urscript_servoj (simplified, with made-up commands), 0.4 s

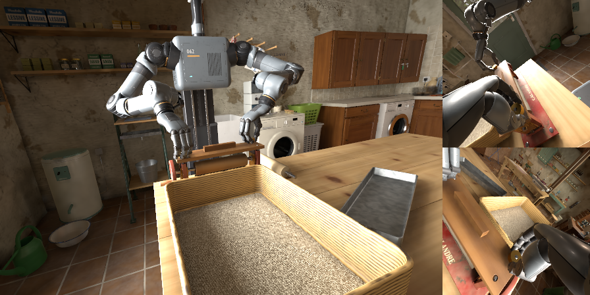R joints 2 44 -25 121 27 -65 21, 509 -213 972, 0 -2 -100, 94 34 -1, 20, tips 16 29 123, 25 65 125, 6 64 124, -14 60 121. L joints 38 56 -56 116 82 -54 -33, 459 67 971, -1 0 -100, -3 100 0, 20, tips 17 -27 123, 25 -63 125, 6 -64 124, -14 -59 121. Torso joints 796. Base. Camera 1149 -296 1163, -91 31 -28, 34 94 -6
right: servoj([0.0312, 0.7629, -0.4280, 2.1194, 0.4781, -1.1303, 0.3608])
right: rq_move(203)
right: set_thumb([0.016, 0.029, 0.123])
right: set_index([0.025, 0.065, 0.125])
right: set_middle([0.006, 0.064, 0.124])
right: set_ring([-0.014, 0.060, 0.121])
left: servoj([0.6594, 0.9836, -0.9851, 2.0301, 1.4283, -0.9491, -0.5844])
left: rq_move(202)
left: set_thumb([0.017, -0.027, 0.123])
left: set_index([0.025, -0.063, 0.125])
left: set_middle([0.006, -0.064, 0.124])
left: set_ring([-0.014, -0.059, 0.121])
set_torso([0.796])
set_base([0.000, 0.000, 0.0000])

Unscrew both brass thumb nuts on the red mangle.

right: servoj([0.1652, 0.9273, -0.4317, 2.0234, 1.0492, -1.0556, -0.2546])
right: rq_move(246)
right: set_thumb([0.021, 0.062, 0.109])
right: set_index([0.023, 0.042, 0.117])
right: set_middle([0.006, 0.054, 0.120])
right: set_ring([-0.014, 0.058, 0.121])
left: servoj([0.4724, 0.9760, -0.9627, 2.1674, 0.8281, -0.8979, 0.1640])
left: rq_move(245)
left: set_thumb([0.021, -0.061, 0.109])
left: set_index([0.023, -0.042, 0.117])
left: set_middle([0.006, -0.053, 0.120])
left: set_ring([-0.014, -0.057, 0.121])
set_torso([0.797])
set_base([0.000, 0.000, -0.0006])
